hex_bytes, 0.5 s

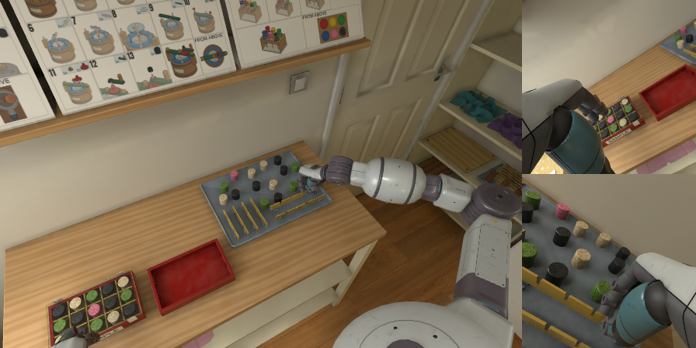R 200 968 769, 0 100 1, -47 0 88, 0, tips 22 50 152, 33 69 154, 9 69 154. L -308 693 93, 1 100 1, 48 0 -88, 119, tips 21 14 152, 30 -130 154, 6 -130 154. Base. Camera 1024, 1 75 66, 100 -1 0

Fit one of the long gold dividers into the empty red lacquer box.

BFE6E16537E37E5804FFF7FF7FD80D800800800800800800800800800800800800000800800800800800800800800800800800800
